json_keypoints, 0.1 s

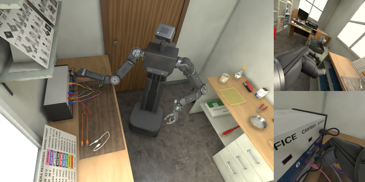R 283 -784 131, 33 -45 -83, -79 -61 1, 1, tips 12 30 104, 13 50 105, 6 38 53, -9 36 47, -19 35 43. L 500 182 202, 56 -74 -37, -76 -64 11, 13, tips 13 -21 104, 13 -57 105, 5 -36 63, -8 -34 55, -18 -33 50. Base. Camera 1190 46 1282, -64 -12 -76, -28 96 8
{"right": {"points": [243.7, -729.8, 230.3, 291.9, -777.2, 130.6, 274.9, -790.3, 130.9], "thumb": [12.4, 29.9, 103.9], "index": [13.1, 49.9, 105.3], "middle": [5.6, 38.1, 53.2], "ring": [-8.9, 36.2, 47.2], "little": [-18.8, 35.3, 43.2]}, "left": {"points": [432.9, 270.5, 247.0, 488.0, 171.5, 204.1, 513.0, 192.5, 200.4], "thumb": [12.8, -21.2, 104.2], "index": [12.7, -57.1, 105.2], "middle": [5.4, -36.3, 62.6], "ring": [-8.3, -33.9, 55.3], "little": [-18.2, -33.1, 50.1]}, "base": [0.0, 0.0, 0.000]}

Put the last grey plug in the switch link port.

{"right": {"points": [249.7, -734.7, 228.6, 297.7, -782.4, 128.9, 281.9, -794.7, 129.2], "thumb": [17.3, 60.7, 87.3], "index": [20.1, 16.7, 85.3], "middle": [5.5, 38.1, 52.1], "ring": [-9.1, 36.4, 46.9], "little": [-18.0, 34.5, 43.0]}, "left": {"points": [433.6, 269.7, 246.8, 488.5, 170.6, 203.9, 513.9, 191.8, 200.2], "index": [12.6, -56.9, 105.2], "middle": [5.3, -37.1, 61.9], "little": [-18.0, -33.3, 49.2]}}
